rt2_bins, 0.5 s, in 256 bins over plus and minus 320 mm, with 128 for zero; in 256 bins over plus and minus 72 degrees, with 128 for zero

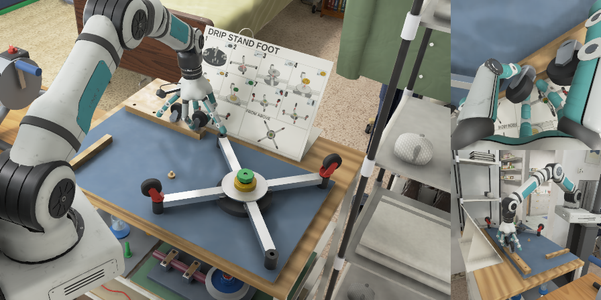R 628 341 65, 5 -12 -99, 92 39 0, 39, tips 0 -28 146, 113 -37 129, 16 23 147, -16 22 147, -113 -36 129. Base. Camera -55 -645 908, 49 61 -62, 80 -60 5

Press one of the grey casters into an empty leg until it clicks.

0 128 128 126 128 128 128 238 128 140 120 126 129 130 122 119 121 134 119 121 130 129 130 128 128 128
